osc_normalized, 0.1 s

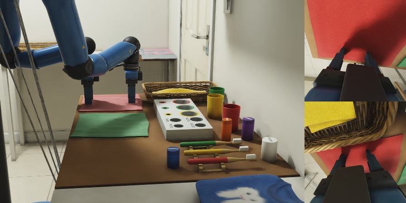R 466 -51 19, 0 1 -100, -51 -86 -1, 64. L 310 38 18, 0 0 -100, -51 -86 0, 64. Base. Camera -379 -1379 447, 56 78 -27, 81 -58 0

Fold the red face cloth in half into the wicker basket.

[0.001, 0.002, -0.006, 0.000, 0.000, 0.000, -0.37, 0.000, -0.002, -0.005, 0.000, 0.000, 0.000, -0.37, 0.000, 0.000, 0.000]
